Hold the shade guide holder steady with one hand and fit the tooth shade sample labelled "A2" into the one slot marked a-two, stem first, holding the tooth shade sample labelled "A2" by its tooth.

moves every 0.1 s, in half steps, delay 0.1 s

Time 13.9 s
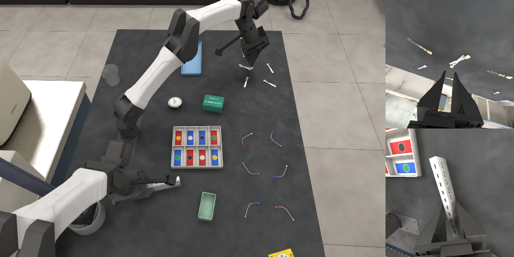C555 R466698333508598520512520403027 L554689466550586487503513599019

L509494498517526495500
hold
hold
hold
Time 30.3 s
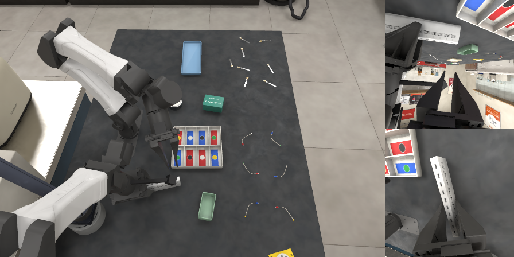C555 R466698333508598521512520403027 L482670343522553418597496523020

L633464583531480483500
L636486598541476482500
L631502611547476487500
L622510622553476490500
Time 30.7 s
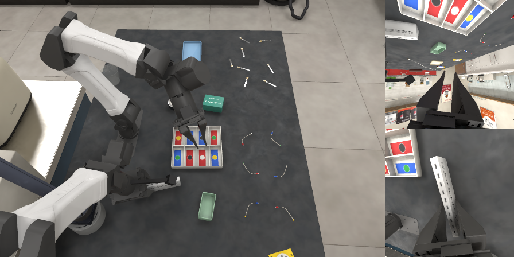C555 R466698333508598521512520403027 L504665356537564432593481532020

L613512633554480495500
L604516641557482498500
L592518648555484502500
L582520655556486506500
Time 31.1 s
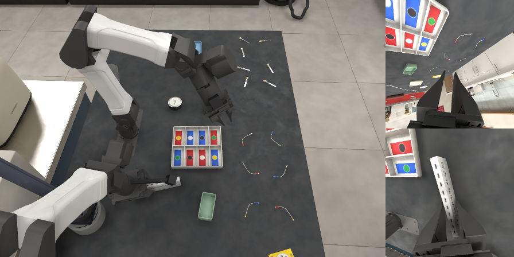C555 R466698333508598521512520403027 L523668378546579460588467535020

L570522660556488512500
L560524664554490516500
L549526666553492520500
L537528668551494524500
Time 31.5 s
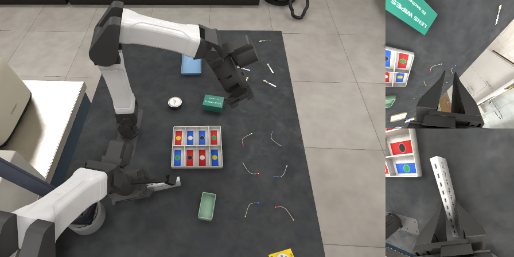C555 R466698333508598521512520403027 L535671404543590490587462530020

L526528673549496531500
L516530674548498535500
L503532674545500538500
L493534672543500542500
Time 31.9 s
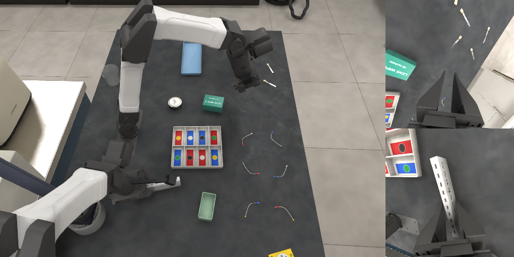C555 R466698333508598521512520403027 L539675433527595518593469522020

L480538670538502546500
L472542664535502549500
L465554638527502545500
L467564607519502537500
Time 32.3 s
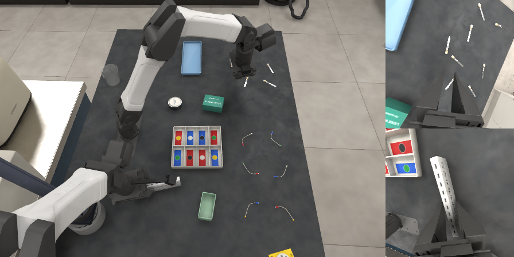C555 R466698333508598521512520403027 L536681461504592539598489516020

L474568566510500526500
L484562536505500514500
L493542519
hold
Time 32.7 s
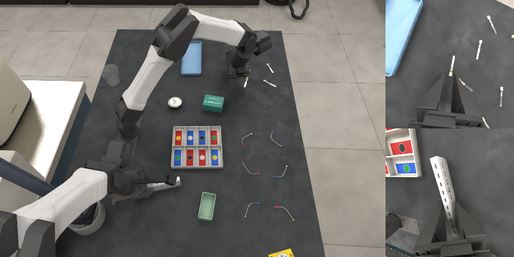C555 R466698333508598521512520403027 L532691471492589544599502515020

hold
hold
hold
L493522501
L494526500498502504500
